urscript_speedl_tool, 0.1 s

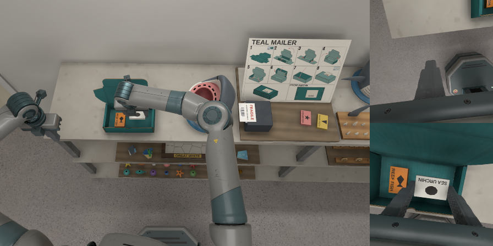R -203 1158 580, 0 98 17, 100 0 0, 69. L -496 1070 434, 1 100 0, 100 -1 1, 0. Base. Camera 1230, 0 91 42, 100 0 0

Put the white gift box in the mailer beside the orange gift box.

speedl(in_tool([-0.027, 0.002, 0.134, 0.00, 0.00, 0.00]), a=5) # right
rq_move(123) # right
speedl(in_tool([0.000, 0.000, 0.000, 0.00, 0.00, 0.00]), a=5) # left
rq_move(254) # left
set_base([0.000, 0.000, 0.00])
